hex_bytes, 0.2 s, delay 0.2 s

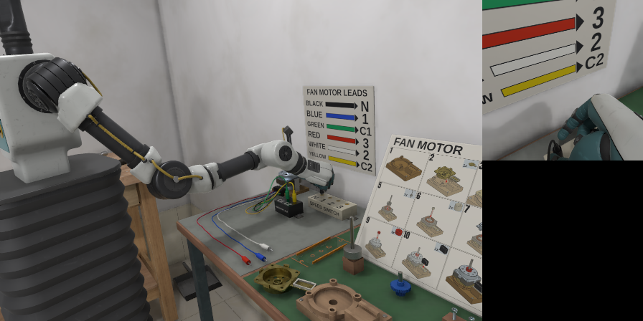R 210 404 1099, 17 77 62, 97 0 -26, 11, tips 16 29 124, 15 65 125, 7 45 69, -10 40 63, -22 38 57. Base. Camera 480, -3 26 96, 99 12 0

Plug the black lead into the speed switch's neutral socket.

804805810800800800FFF80782E8038107B7808800800800800800800800800800800800800
